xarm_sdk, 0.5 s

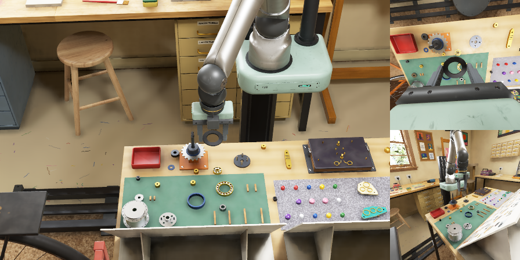R 472 -216 162, -4 0 -100, 0 100 0, 58. Base. Camera 1534 -255 1266, -70 -1 -71, 2 100 -3
arm.set_servo_cartesian([472.2, -215.8, 162.4, 179.8, -2.3, 180.0])
arm.set_gripper_position(447)
base.move(0.0, 0.0, 0.0)

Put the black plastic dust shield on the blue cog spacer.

arm.set_servo_cartesian([421.8, -272.5, 150.2, 179.6, -0.3, 180.0])
arm.set_gripper_position(401)
